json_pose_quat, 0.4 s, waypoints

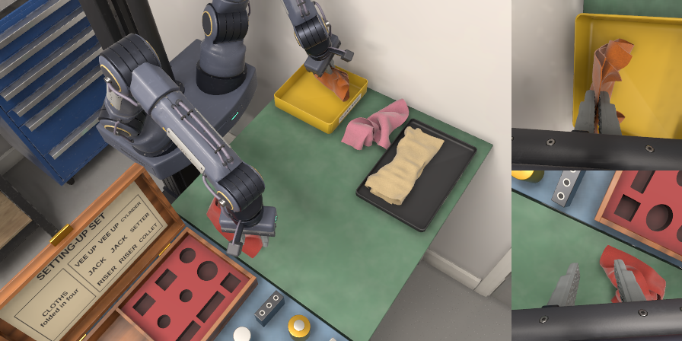R 538 -271 162, 0 0 -100, -87 -50 0, 42. L 356 306 109, 0 42 -91, 0 -91 -42, 5. Camera 889 -548 1091, -41 38 -83, 78 62 -10
{"right": {"position": [0.538, -0.271, 0.162], "rotation": [0.000, 0.866, -0.499, 0.000], "gripper": 0.042}, "left": {"position": [0.356, 0.306, 0.109], "rotation": [0.217, -0.976, -0.001, 0.001], "gripper": 0.005}}

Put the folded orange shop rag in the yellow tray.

{"left": {"position": [0.356, 0.272, 0.063], "rotation": [0.204, -0.979, -0.002, 0.000], "gripper": 0.001}}
